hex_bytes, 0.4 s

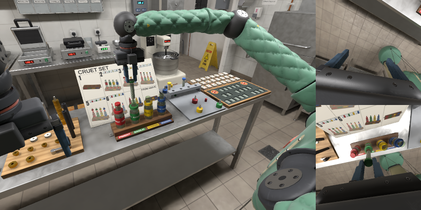R -115 282 644, 0 100 0, 89 0 46, 24. L -235 259 191, 0 100 0, 77 0 64, 110. Base. Camera 1402, 0 54 84, 100 0 0

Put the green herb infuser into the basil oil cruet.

8037FC8F3800800800FFF800800800800800800000800800800
